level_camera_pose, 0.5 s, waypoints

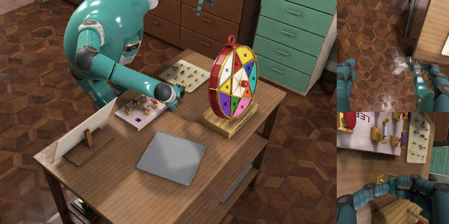R 62 1009 1156, 30 71 64, 34 -70 62, 8, tips 0 -14 130, 12 12 131, -12 11 131. L 210 880 1766, 1 100 -1, -50 0 -87, 126, tips 0 75 145, 12 -74 147, -12 -74 147. Base. Camera 1090, 1 68 73, 100 -2 0
R516752539530571564534430562008t500500500i500500500m500500500 L553720691501600499450500413126t500500500i500500500m500500500 B500500500

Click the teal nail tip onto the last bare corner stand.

R526754553531560574520420557000t500504498i500497498m500497500
